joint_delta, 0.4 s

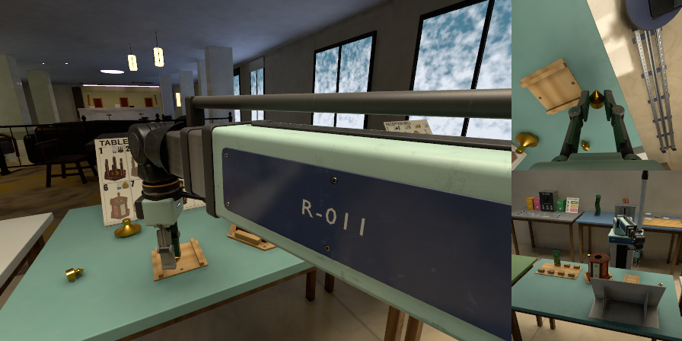R joints -21 92 36 36 0 -92 133, 547 188 80, 0 -1 -100, -92 38 0, 24. Torso joints 663. Camera 102 209 365, 87 -42 -26, -43 -90 -2

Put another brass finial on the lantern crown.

R501529519519342367380491
